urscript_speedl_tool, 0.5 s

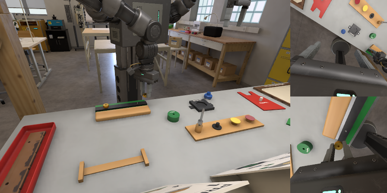R 11 337 631, 1 100 0, -78 1 62, 26. L 408 29 762, 0 100 0, -81 0 -58, 110. Camera 414, 1 49 87, 100 -3 0

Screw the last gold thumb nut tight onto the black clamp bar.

speedl(in_tool([0.038, 0.058, 0.001, -0.01, -0.01, -1.42]), a=5) # right
rq_move(254) # right
speedl(in_tool([0.000, 0.000, 0.000, 0.00, 0.00, 0.00]), a=5) # left
rq_move(0) # left
